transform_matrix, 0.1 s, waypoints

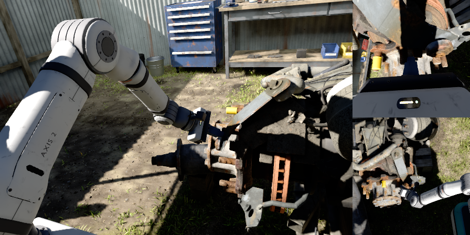R 244 686 710, 70 42 -58, 1 -81 -59, 0. Camera 412 -46 1187, -37 81 -46, 93 36 -11
matrix: 0.716 0.005 0.698 0.244 -0.407 -0.809 0.424 0.686 0.566 -0.588 -0.577 0.710; gripper: 0.000

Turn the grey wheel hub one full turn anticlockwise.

matrix: 0.716 0.011 0.698 0.244 -0.411 -0.802 0.434 0.689 0.564 -0.598 -0.570 0.714
